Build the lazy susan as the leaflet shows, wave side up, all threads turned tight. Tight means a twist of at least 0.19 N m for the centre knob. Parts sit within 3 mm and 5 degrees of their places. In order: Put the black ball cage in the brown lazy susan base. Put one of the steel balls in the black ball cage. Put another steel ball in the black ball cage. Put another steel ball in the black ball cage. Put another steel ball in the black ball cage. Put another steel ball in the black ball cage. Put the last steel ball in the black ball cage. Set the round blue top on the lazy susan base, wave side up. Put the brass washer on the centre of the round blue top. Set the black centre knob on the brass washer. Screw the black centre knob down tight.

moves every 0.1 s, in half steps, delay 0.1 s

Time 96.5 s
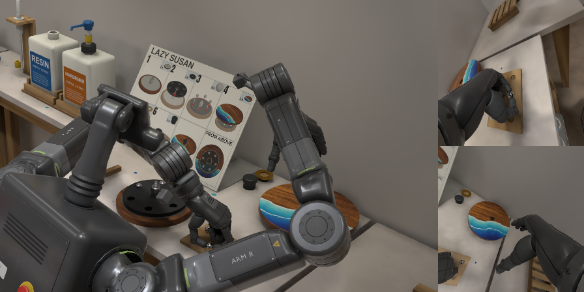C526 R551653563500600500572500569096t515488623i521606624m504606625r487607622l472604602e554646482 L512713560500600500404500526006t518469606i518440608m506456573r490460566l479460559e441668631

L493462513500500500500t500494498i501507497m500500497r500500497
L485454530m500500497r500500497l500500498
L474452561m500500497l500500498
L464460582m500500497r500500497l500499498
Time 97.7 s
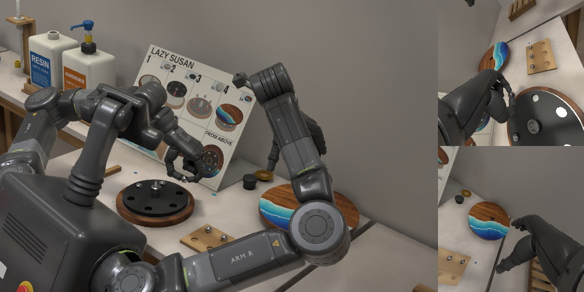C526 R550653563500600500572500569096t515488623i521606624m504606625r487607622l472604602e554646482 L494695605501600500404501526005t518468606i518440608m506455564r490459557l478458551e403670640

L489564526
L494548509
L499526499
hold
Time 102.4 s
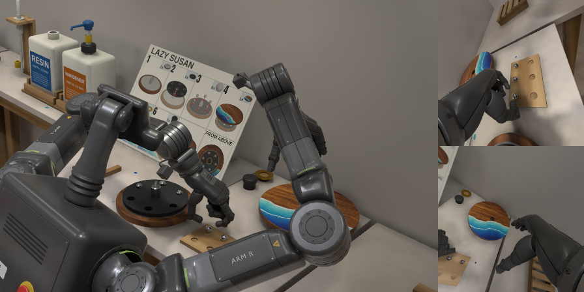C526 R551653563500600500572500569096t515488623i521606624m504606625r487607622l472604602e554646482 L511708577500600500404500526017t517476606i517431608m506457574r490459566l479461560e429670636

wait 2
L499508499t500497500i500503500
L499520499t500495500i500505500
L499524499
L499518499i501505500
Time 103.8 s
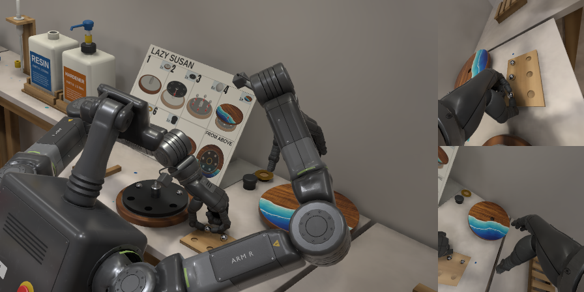C526 R551653563500600500572500569096t515488623i521606624m504606625r487607622l472604602e554646482 L511713577500600500404500526006t518470606i518440608m506457574r490459566l479461560e429672637

L482462504500504500500t500494497i501507497m500500497r500500497e480478503
L461452512500508500500m500500497r500500497l501500497e462478508
L430452524500514500500m500500497e428490516
L404460532500520500500t500495498m500500497r500500497
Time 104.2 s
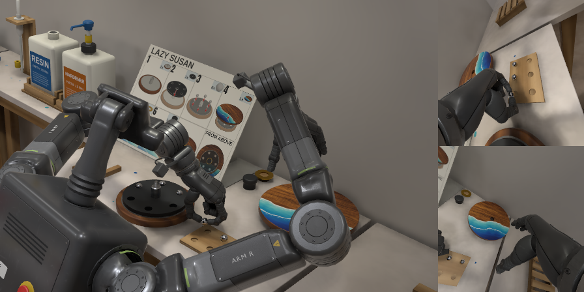C526 R551653563500600500572500569096t515488623i521606624m504606625r487607622l472604602e554646482 L507707578500600500404500529004t518468606i518441608m506457570r490460562l479461556e425669637

L393464538500522500500m500500497r500500497l500500498
L393474535501522501500
L400494534501522501500m500500497r500499497l500499498
L414518528499518501500
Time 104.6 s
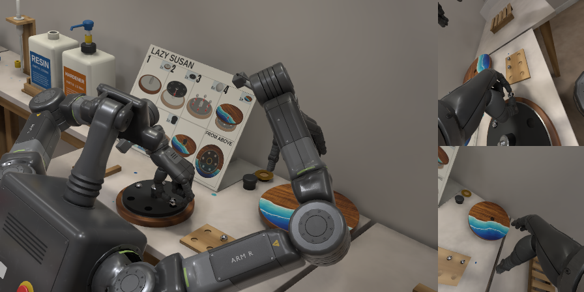C526 R550653563500600500572500569096t515488623i521606624m504606625r487607622l472604602e554646482 L486700585501600500409501542004t518468606i518440608m506457566r491460559l479461553e403671640

L445536519499512501500
L477540506m500499498r499499499l500499499e470518496
L496528499
hold
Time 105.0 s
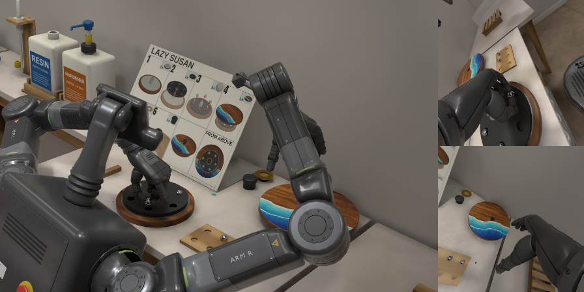C526 R550653563500600500572500569096t515488623i521606624m504606625r487607622l472604602e554646482 L474707590500600500414500551004t518468606i518440608m506456564r490459557l479459552e388677639

Lm500499499r500499499l500499499
L499498499
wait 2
L499502499
L499504499
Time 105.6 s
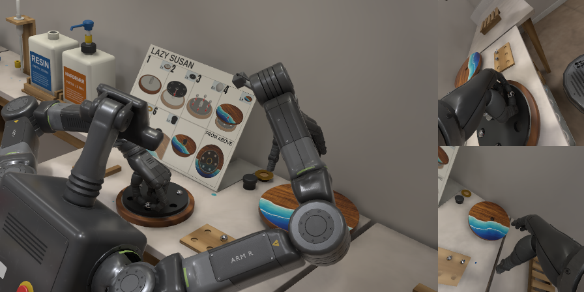C526 R550653563500600500572500569096t515488623i521606624m504606625r487607622l472604602e554646482 L474707589500600500414500550005t518468606i518440608m506455562r490458556l478458551e388677639

hold
L499500499
hold
hold
hold
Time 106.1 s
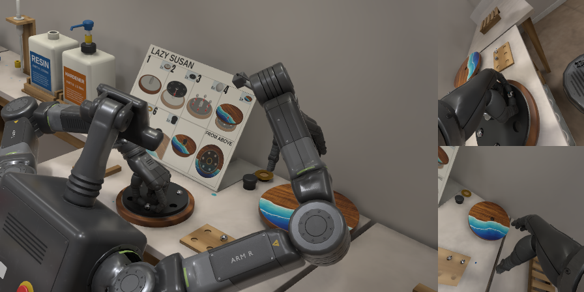C526 R550653563500600500572500569096t515488623i521606624m504606625r487607622l472604602e554646482 L474708589500600500414500550005t518468606i518440608m506455562r490458556l478458551e388677639

hold
hold
hold
L500498497
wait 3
Lt500497499i501504499
L499498499500498500500t500501500i500501500
L499496499i500499500
L499492499500500500500t500502500i500498500
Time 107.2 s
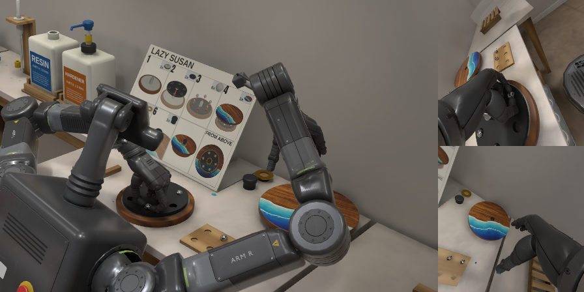C526 R550653563500600500572500569096t515488623i521606624m504606625r487607622l472604602e554646482 L474708589500600500413500550006t518469607i518440608m506455562r490458556l478458551e388677639

L500474497t500502500i500497499
L506456494t500503500i500497499
L529444481500492500500t500507501i499492500m500501504r500500503l500501503
L558446470500484500500t499505500m500502507r500501504
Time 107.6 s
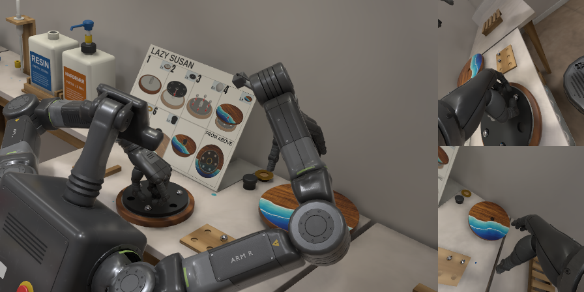C526 R550653563500600500572500569096t515488623i521606624m504606625r487607622l472604602e554646482 L475702589500600500413500549010t518471607i518437608m506455562r490458556l478458551e389675639

L580464458500478500500i499495500m500502508r500503504l501502506e602452499
L590486451500476500500m500501507r500501505l500501504
L593496448501474499500t500500499m500500505l500500503
L594498449501474499500m500499503r500500504l500500502
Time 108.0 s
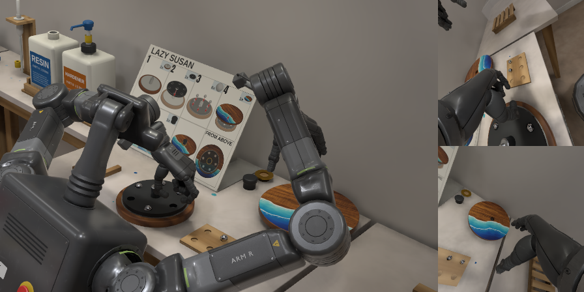C526 R551653563500600499572500569096t515488623i521606624m504606625r487607622l472604602e554646482 L492696580499600500406500535017t517476607i517431608m506457572r490460562l478460556e409666639

L594498449501474499500m500499502r500500502
L594498449499472499500r500500502e601466459
L594498449500472497500r500500502l500500501
L593504451501474499500
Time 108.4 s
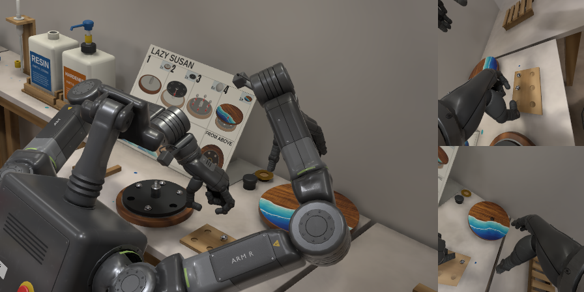C526 R551653563500600500572500569096t515488623i521606624m504606625r487607622l472604602e554646482 L512696570499600500401499517017t517476606i517430608m506456574r490460565l478460558e432659633

L581528457501478499500
L563550467500480497500l501501501
L538556481499488499500
L515548493e520522494
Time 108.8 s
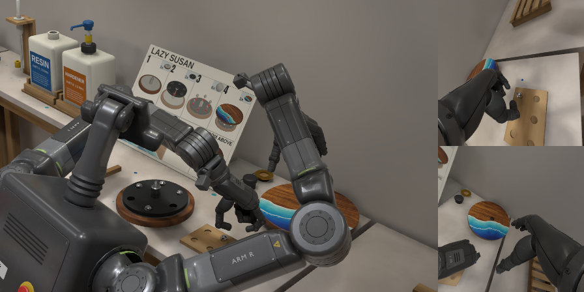C526 R551654563500600500572500569096t515488623i521606624m504606625r487607622l472604602e554646482 L528703562500600500400500502017t517476606i517430608m506456574r490460566l479461559e450657623

L500528500
hold
L497498500
hold
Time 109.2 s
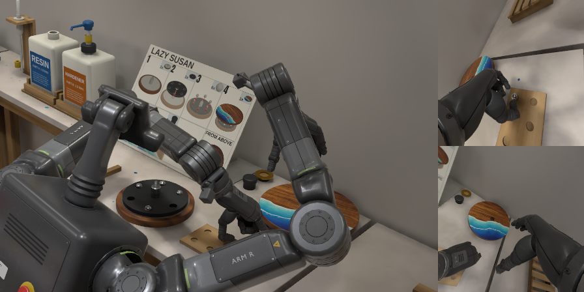C526 R551653563500600500572500569096t515488623i521606624m504606625r487607622l472604602e554646482 L529708562500600500400500501017t517476606i517430608m506456574r490460566l479461559e452660622

hold
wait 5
L496496501
hold
hold
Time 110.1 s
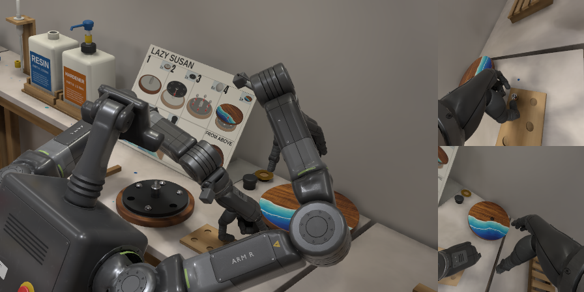C526 R551653563500600500572500569096t515488623i521606624m504606625r487607622l472604602e554646482 L529708562500600500400500501017t517476606i517430608m506456574r490460566l479461559e452660622

hold
L499510501t500495500i500505500
L497520503501498499500
L496524501i500505500
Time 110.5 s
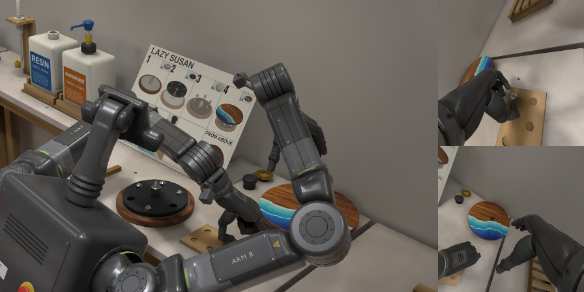C526 R551653563500600500572500569096t515488623i521606624m504606625r487607622l472604602e554646482 L529711562500600500400500500012t517473606i517434608m506456574r490460566l479461559e452661622

L497516500i501505500
L497508500t500499500i500505500
Lt500499500i500505500
Lt500497500i500505500
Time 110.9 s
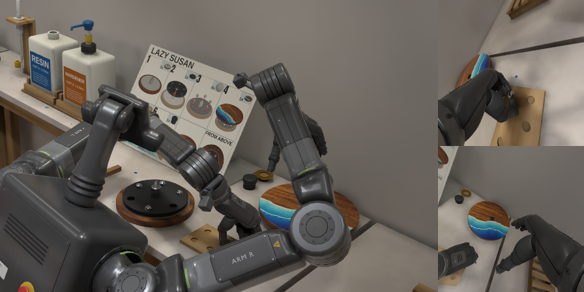C526 R551653563500600500572500569096t515488623i521606624m504606625r487607622l472604602e554646482 L529713562500600501400500500008t517470606i518438608m506456574r490460566l479461559e452662622

Lt500496500i500503500
Lt501500500i500501499
Lt501498499i501503498m500500499r500500499l500500499
L499490499t501496498i501506497m500500497r500500497l500500497
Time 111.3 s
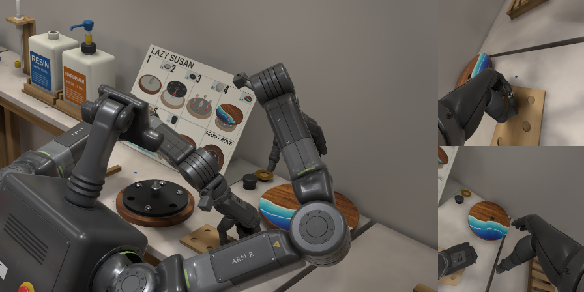C526 R551653563500600500572500569096t515488623i521606624m504606625r487607622l472604602e554646482 L529713562500600501400500500006t517469607i518440608m506456574r490460566l479461559e452662622

L497480500t500494497i501506497
L489466506m500500497r500500497
L478460517t500494497i501507497m500500497r500500497l501499497
L455460535m500500497r500500497e449484529
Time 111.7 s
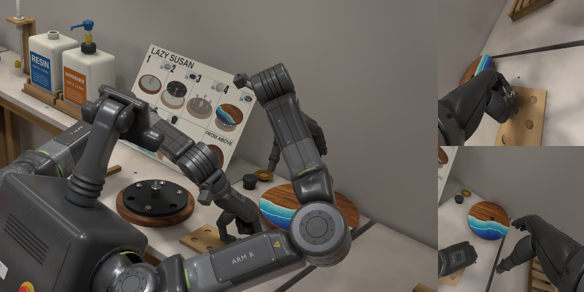C526 R551653563500600500572500569096t515488623i521606624m504606625r487607622l472604602e554646482 L528709563500600501400500500004t518468606i518441608m506456571r490460563l479461557e451661623

L436466552m500500497r500500497e427486541
L422470563m500500497r500500497l500500498e409494548
L419478563
L420480565m500500497r500499497l500500498
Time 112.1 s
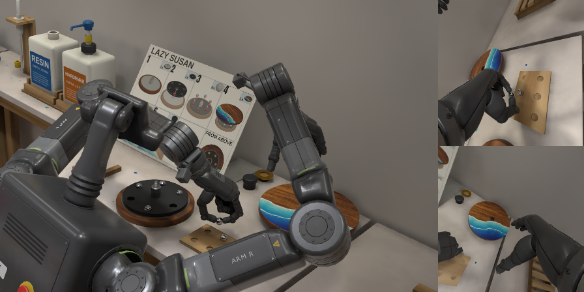C526 R550653563500600500572500569096t515488623i521606624m504606625r487607622l472604602e554646482 L514702574501600500400501500004t518468606i518440608m507456567r490460560l479460553e437658630

L422480563
L420480565
L420484562m500499498r499499499l500499499e396514518
L430508555
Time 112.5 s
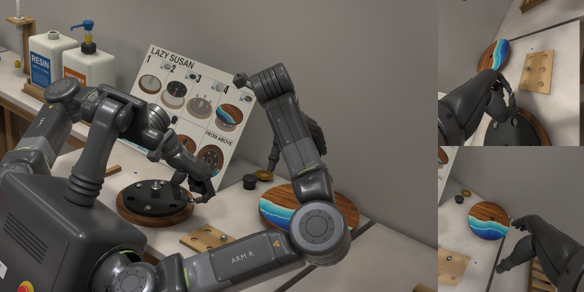C526 R551653563500600500572500569096t515488623i521606624m504606625r487607622l472604602e554646482 L498699587501600500400501500004t518467606i518440608m507456565r491459557l479460552e416661637

L445532542
L469544523r500499499l500499499
L489540509
L499522501
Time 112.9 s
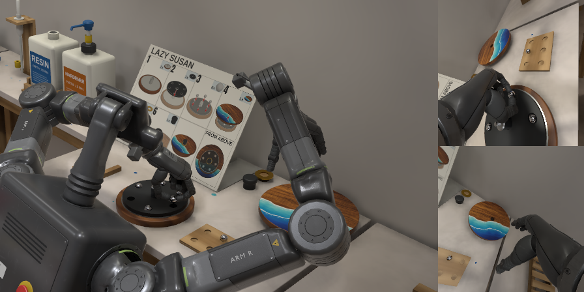C526 R550653563500600500572500569096t515488623i521606624m504606625r487607622l472604602e554646482 L488705595500600500400500500004t518467606i518440608m507455563r490458556l478459551e400667639

hold
hold
hold
L500498497
hold
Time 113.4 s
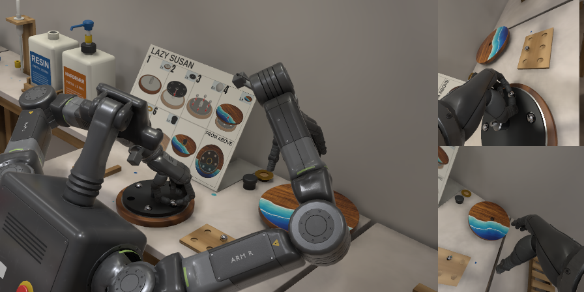C526 R550653563500600500572500569096t515488623i521606624m504606625r487607622l472604602e554646482 L488707595500600500400500500004t518467606i518440608m507455563r490458556l478458551e399668640

hold
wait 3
L500498497
hold
hold
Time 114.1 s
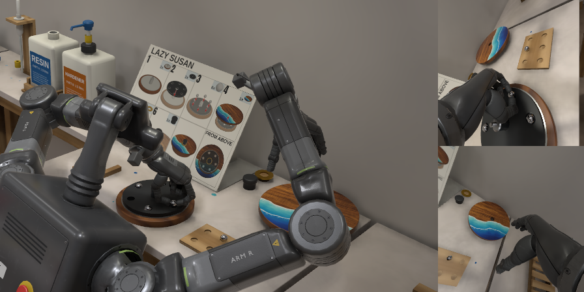C526 R550653563500600500572500569096t515488623i521606624m504606625r487607622l472604602e554646482 L489707595500600500400500500004t518467606i518440608m507455563r490458556l478458551e400668640

hold
L500500500
L501502501
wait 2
L499498499
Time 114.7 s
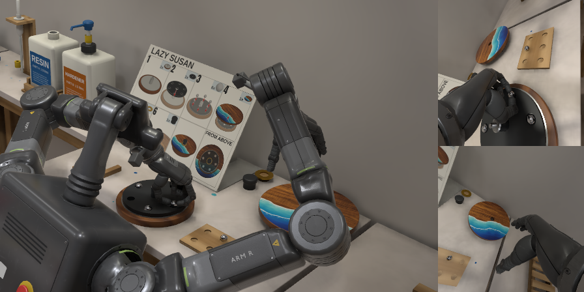C526 R550653563500600500572500569096t515488623i521606624m504606625r487607622l472604602e554646482 L489708595500600500400500500004t518467606i518440608m507455563r490458556l478458551e400669640

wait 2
Lt500497499i501504499
L499498499500498500500t501500500i500501500
L499496499t500501500i500499500
L499492499500502500500t500502500i500498500
L500476497t500503499i500498499
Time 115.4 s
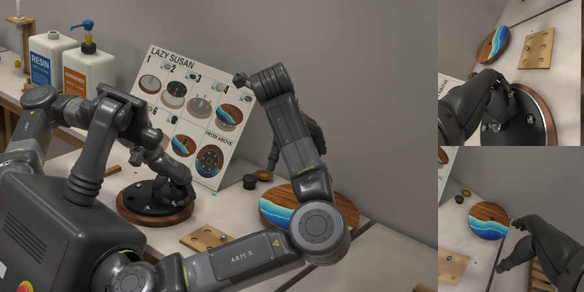C526 R550653563500600500572500569096t515488623i521606624m504606625r487607622l472604602e554646482 L489708595500600500400500499006t518468607i518439609m507455563r490458556l478458551e400669640

L504458496500504500500t500503500i500497499
L515448484500512500500t499507501i499492499m500501505r500500503l500501504
L531452471500524500500t499505501m500502507r500501504l500501503e541474495
L542470463500532500500t499503500m500502508r500502507l501502506
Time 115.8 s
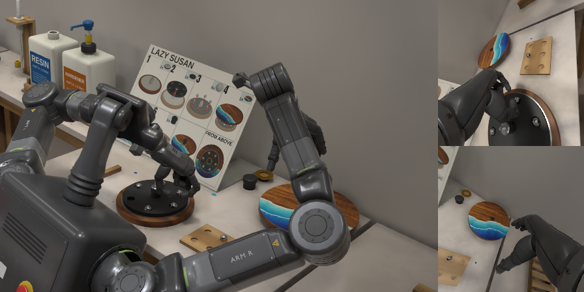C526 R550653563500600500572500569096t515488623i521606624m504606625r487607622l472604602e554646482 L491700593500600500400500506014t518474607i518434608m507456565r490458558l478459552e402666639

L548490460500534500500m500500506l500501502
L548502457499536499500t500500499m500499504r500500504l500500502
L548506457499536499500r500500502l500500502
L548506457500536500500m500500502r500500502
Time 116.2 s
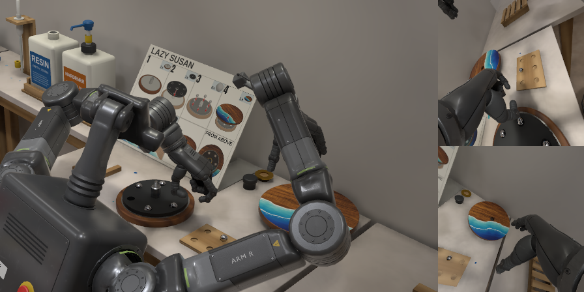C526 R551653563500600500572500569096t515488623i521606624m504606625r487607622l472604602e554646482 L501698585500600500405500531017t517475606i517431608m507456573r490460564l478460556e414664638

L548506457500536500500r500500502
L546506458500536500500l500500502e562510485
L546508458499536499500r500500501
L546516458500534497500
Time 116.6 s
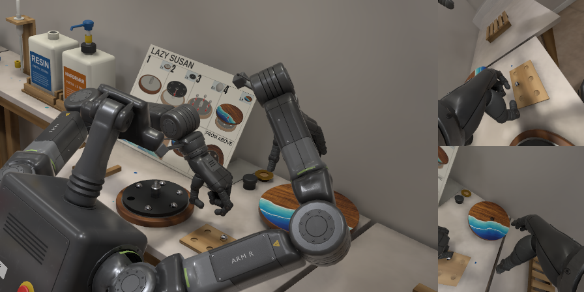C526 R551653563500600500572500569096t515488623i521606624m504606625r487607622l472604602e554646482 L511700576499600500416500555017t517476606i517431608m507457574r490459566l478460558e429666636

L543526461501532499500l501501501
L531534474500524500500
L517536486500512500500
L503524494499504499500
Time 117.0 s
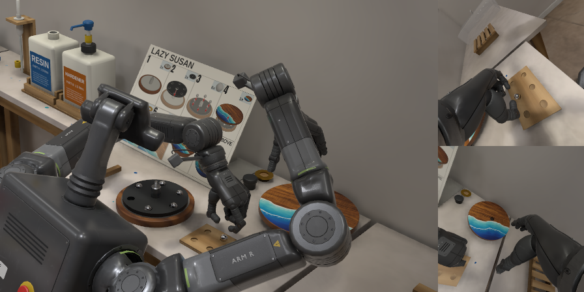C526 R551654563500600500572500569096t515488623i521606624m504606625r487607622l472604602e554646482 L520706570499600500429500570017t517476606i517431608m507457574r490460566l479461560e441671631

hold
L497498500
hold
hold
hold
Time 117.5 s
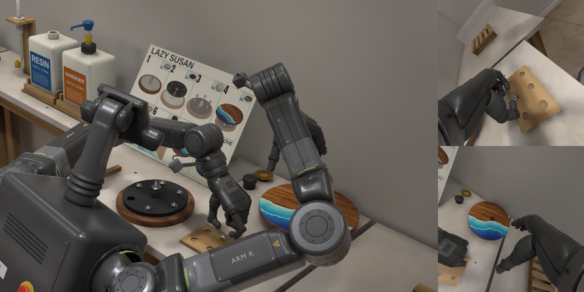C526 R551653563500600500572500569096t515488623i521606624m504606625r487607622l472604602e554646482 L520708569500600499429500571017t517476606i517431608m507457574r490460566l479461560e442674631

hold
L496496501
hold
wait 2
L499510499t500495500i500505500
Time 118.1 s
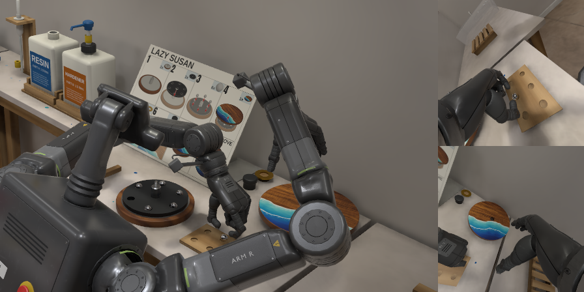C526 R551653563500600500572500569096t515488623i521606624m504606625r487607622l472604602e554646482 L520708569500600499429500571017t517476606i517431608m507457574r490460566l479461560e441674632

L499522499
L499526499503502500500
L499520499i500505500
L499510499500500500500t500499500i500505500
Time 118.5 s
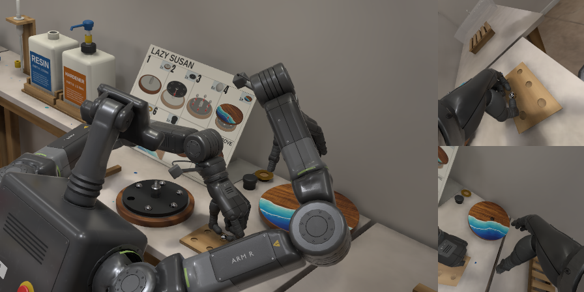C526 R551653563500600500572500569096t515488623i521606624m504606625r487607622l472604602e554646482 L520712569500600501430500571010t517471606i517435608m507457574r490460566l479461560e442675632

Lt500499500
Lt500497500i500505500
L497498500t500496500i500505500
Lt501500500i500501500
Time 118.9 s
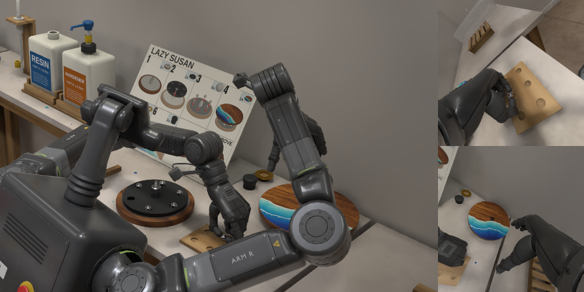C526 R551653563500600500572500569096t515488623i521606624m504606625r487607622l472604602e554646482 L520713569500600500430500571005t517469607i518440609m507457574r490460566l479461560e442676632

L497498500t501498499i501502498m500500499r500500499l500500499
L497490500t501496497i501504496m500500497r500500497l500500497e500492500
L494480500t500494497i501506497l501500497e499486499
L484466502500504500500m500500497r500500497e492484503
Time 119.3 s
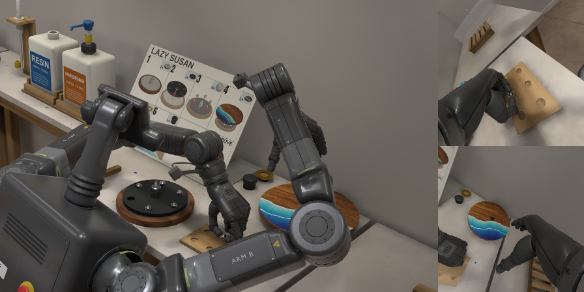C526 R551654563500600500572500569096t515488623i521606624m504606625r487607622l472604602e554646482 L520712569500600500430500571004t518468606i518440607m507457573r490460564l479461558e442676632

L466458503500508500500t500495498i501507497m500500497r500500497l501499497
L436462508500514500500m500500497
L411468511500518500500m500500497r500500497
L397478517500522500500m500500497r500500497l500500498
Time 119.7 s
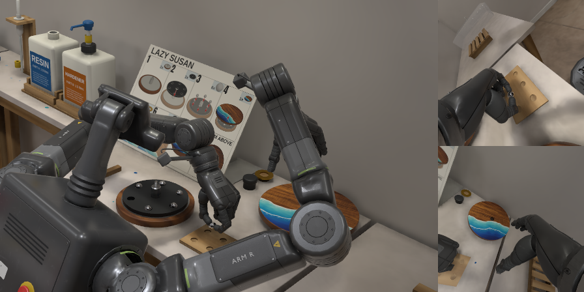C526 R551653563500600500572500569096t515488623i521606624m504606625r487607622l472604602e554646482 L511705570500600500435500576004t518468606i518440608m507457569r490460561l479460555e437673634

L393482524500524500500e417510528
L396484535500526500500m500500497r500499497l500500498e417512522
L402482544499526501500e415514518
L407482552500526503500m500500497l500499499
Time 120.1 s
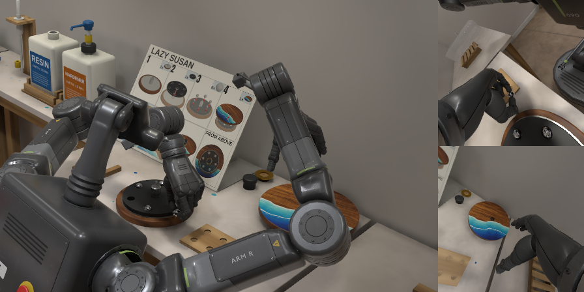C526 R550653563500600500572500569096t515488623i521606624m504606625r487607622l472604602e554646482 L490701576501600500449500586004t518468606i518440608m507456566r491460558l479460553e420674639

L413482561500524503500
L417484570500524503500m500499498r499499499l500499499
L425490574500524500500e425514500
L436512569500522500500e433516497
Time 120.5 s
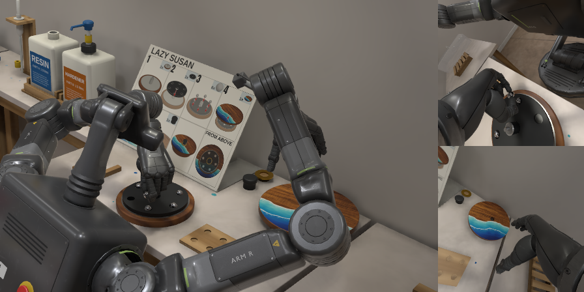C526 R550653563500600500572500569096t515488623i521606624m504606625r487607622l472604602e554646482 L472698589500600500464500593004t518468606i518440608m507456563r490459557l479459552e403678641

L448532559501518501500m500499500r500498499l500499499
L469544534500512503500
L489538511
L497524500
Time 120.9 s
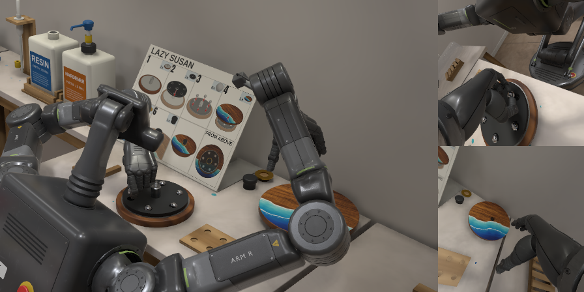C526 R550653563500600500572500569096t515488623i521606624m504606625r487607622l472604602e554646482 L463706599500600500475500597005t518468606i518440608m507455563r490457556l478458551e390683640

hold
hold
hold
L500498500
hold
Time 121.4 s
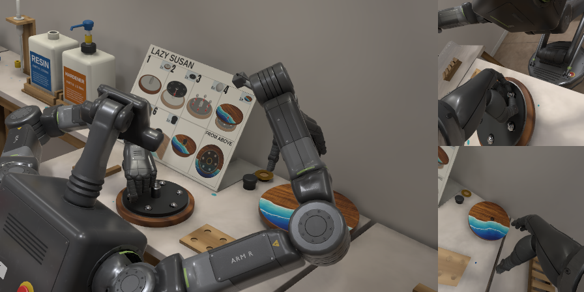C526 R550653563500600500572500569096t515488623i521606624m504606625r487607622l472604602e554646482 L463707599500600500475500597005t518468606i518440608m507455563r490457556l478458551e390683640

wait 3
L500498497
L501498496
hold
hold
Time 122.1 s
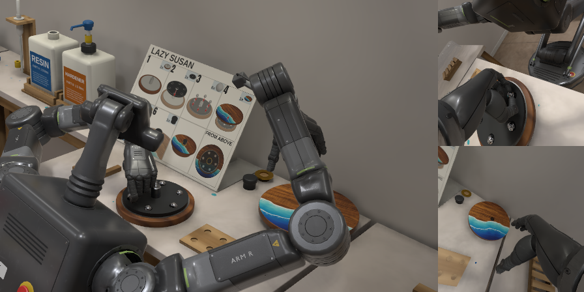C526 R550653563500600500572500569096t515488623i521606624m504606625r487607622l472604602e554646482 L463707599500600500475500597005t518468606i518440608m507455563r490457556l478458551e390683640

hold
L496500499
L494500500
L496502499
hold
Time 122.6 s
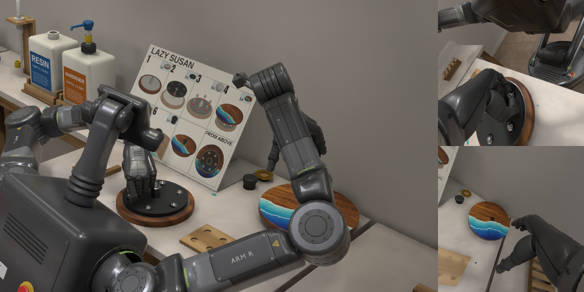C526 R550653563500600500572500569096t515488623i521606624m504606625r487607622l472604602e554646482 L463708599500600500475500597005t518468606i518440608m507455563r490457556l478458551e389684640

L499500499
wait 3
L499498499500498500500t500497499i501504499
Lt500501500i500501500
L500496497i500499500
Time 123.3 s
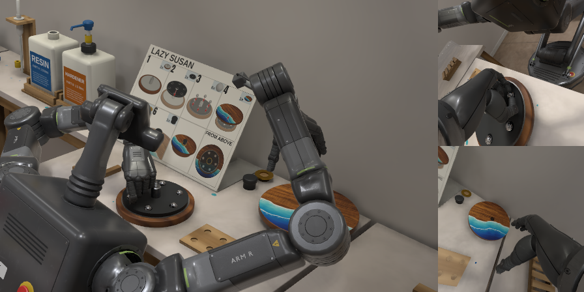C526 R550653563500600500572500569096t515488623i521606624m504606625r487607622l472604602e554646482 L463708599500600500475500597005t518468606i518440608m507455563r490457556l478458551e389684640

L500494497t500502500i500498500
L500482500t500502500i500497500
L499466499t500503501i500497500
L500448497t500507501i499492499m500501505r500502504l500502504
